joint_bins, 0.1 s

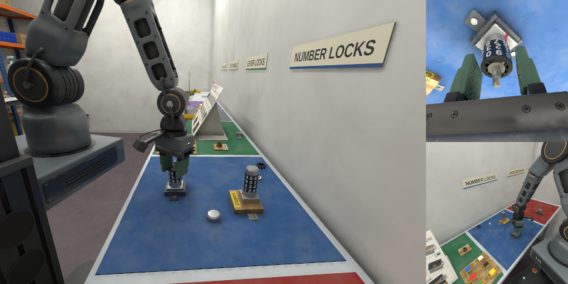R joints 79 23 136 0 21 120, 120 -301 74, 0 0 -100, 33 94 0, 45. Torso joints 529. Base. Camera -374 -503 338, 93 18 -32, 20 -98 5

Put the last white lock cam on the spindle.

127 122 126 128 136 124 123 128 128 128 128
